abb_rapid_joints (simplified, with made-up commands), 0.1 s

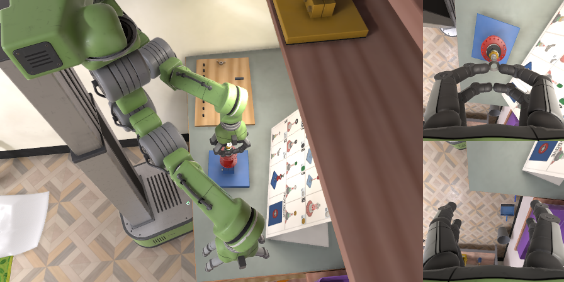R joints 75 -8 92 32 112 157 48, 192 -623 262, 0 0 -100, 98 -18 0, 126, tips 18 -74 147, 18 74 147, -18 74 147, -18 -74 147. L joints -65 27 52 25 47 -130 -78, 320 -307 200, 0 0 -100, 99 -16 0, 13, tips 18 15 131, 18 -14 130, -18 -9 128, -18 7 128. Torso joints 777. Base. Camera 110 -768 1062, 16 51 -85, 92 -38 -5
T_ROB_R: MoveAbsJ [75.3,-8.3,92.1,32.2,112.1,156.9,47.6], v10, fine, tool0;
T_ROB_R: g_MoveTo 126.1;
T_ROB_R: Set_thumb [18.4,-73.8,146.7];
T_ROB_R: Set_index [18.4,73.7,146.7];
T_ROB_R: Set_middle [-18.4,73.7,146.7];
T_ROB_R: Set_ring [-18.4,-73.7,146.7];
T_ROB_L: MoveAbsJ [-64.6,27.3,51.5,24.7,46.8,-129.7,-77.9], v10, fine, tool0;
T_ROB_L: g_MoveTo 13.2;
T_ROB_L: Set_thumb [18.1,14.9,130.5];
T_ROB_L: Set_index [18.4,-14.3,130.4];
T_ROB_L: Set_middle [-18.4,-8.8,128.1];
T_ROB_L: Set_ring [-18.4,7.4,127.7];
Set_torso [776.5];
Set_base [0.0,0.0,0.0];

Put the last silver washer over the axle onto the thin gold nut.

T_ROB_R: MoveAbsJ [75.2,-8.4,92.2,32.2,112.1,156.9,47.6], v10, fine, tool0;
T_ROB_L: MoveAbsJ [-64.1,25.3,52.6,25.6,46.8,-129.7,-78.4], v80, fine, tool0;
T_ROB_L: g_MoveTo 0.0;
T_ROB_L: Set_thumb [18.2,11.4,128.1];
T_ROB_L: Set_index [18.4,-10.0,127.8];
T_ROB_L: Set_middle [-18.4,-8.8,127.6];
T_ROB_L: Set_ring [-18.4,7.8,127.5];
Set_base [0.1,0.0,0.0];
